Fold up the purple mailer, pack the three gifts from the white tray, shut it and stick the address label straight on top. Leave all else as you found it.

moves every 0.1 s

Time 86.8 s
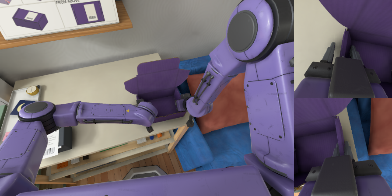C556 R543656346486582556597500524013e547528302 L491655339485579560597500525050e417599296 E494557

L499501502500501500460
L495501503500500501465e496504497
R502503501 L493502502e496503497
L494502501
L494501501
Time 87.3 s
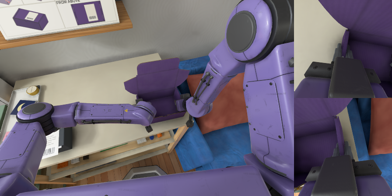C556 R543656346486582556597500524013e547528303 L491654339486579560597499524013e416599296 E494557

L493501501
hold
L496501502
L498502502
hold
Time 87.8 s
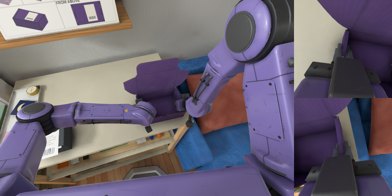C556 R543656346486582556597500524013e547528303 L491654339485579560597500524013e416599296 E494557

hold
L499507502500500500507
L499512502
L499515502
L499516502500499501507
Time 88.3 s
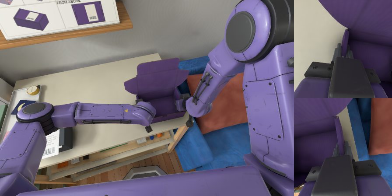C556 R543656347486582556597500524013e547529303 L491655340486579559597499523014e416599296 E494557

L499516502501499501500
L499514503
hold
hold
R502503502502499501531 L499513503503499501540
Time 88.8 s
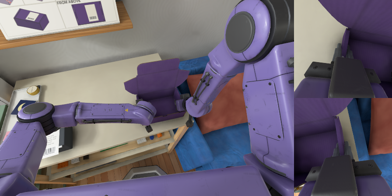C556 R543656347486582556597500524013e547529304 L491656340486580558597499524014e417599297 E494557

L499513503503499501540
L498513503503499502540
L498512503503499502540
hold
hold
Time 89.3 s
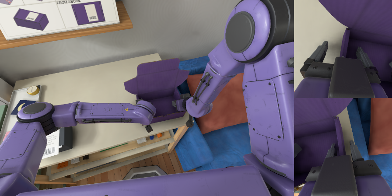C556 R543656347486582556597500524044e547529304 L491656340487581557597499524094e417599296 E494557

R501497503498499501500 L499504503502500501500
R500485505493499501500 L499491502499500501500e498497501
R499468509487498501500 L500473500495500499500e496490503
R498452510483497500500 L501453498491499498500e496480506
R502449511485490501500 L496448491488500497500e491475505
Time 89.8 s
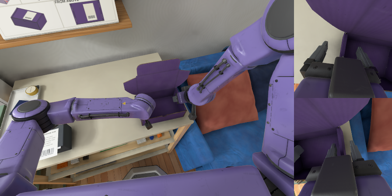C556 R543646348485589544597504526044e558518295 L491648338487585551597500524094e415595296 E494557

R506459513492480505500 L487456485488502498500e481478499
R512475515500472509500 L473472478488505499500e466485489
R515487516506469511500 L461486472488508499500e454490478
R515492514509468512500 L449495470489509499500e446495467
R513493512510469512500 L441499473490509500500e444497459
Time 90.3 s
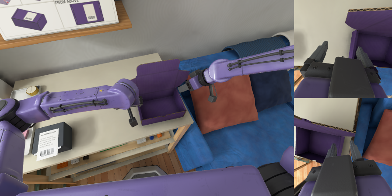C556 R546634354463587532581513558044e604529287 L480635329493593536599501517094e399589290 E494557

R513492511511469512500 L436502481492507500500e446497452
R515493511510469512500 L435504492493505500500e451495449
R517493511510469513500 L434506500495504500500e459494448
R517493511510469513500 L434506505496503500500e465491449
R516492510511469513500 L433505506496503500500e471488451
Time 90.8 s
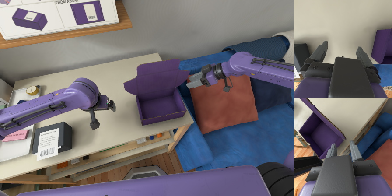C556 R553631359434573518540514591044e625559281 L451636324497596527600501507094e378587267 E494557

R515492509511469512500 L433505507496503500500e477486455
R514493508510471511500 L434505507496503500500e482487459
R512494507508475509500 L435506507497503501500e487489464
R509496504506482507500 L435506507497503501500
R504498502 L435505507497503500500
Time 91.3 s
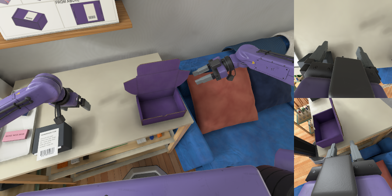C556 R560627363419559494494502600044e619564290 L421639327498598521600501502094e370581248 E494557

L435505507497502500500
L435505506497503500500
L435505506497503500500
L435505507497503500500
L435505507497503500500
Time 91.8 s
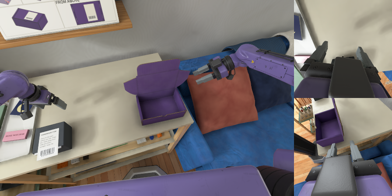C556 R561627364418557491489500599044e619565291 L388641331500599516600501497094e368577241 E494557

L435505507497503501500
L435505507497503501500
L436505507497503501500e503509513
L436505507497503500500
L435506507497503500500
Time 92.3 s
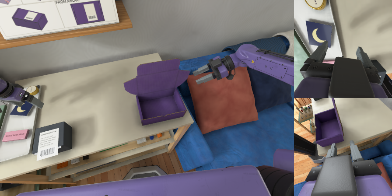C556 R561627364418557491490500599044e619565291 L358643334501599510600500492094e369579245 E494557

L440505507497502501500
L449504506498502501500
L465502505
L482501503499501501500
hold
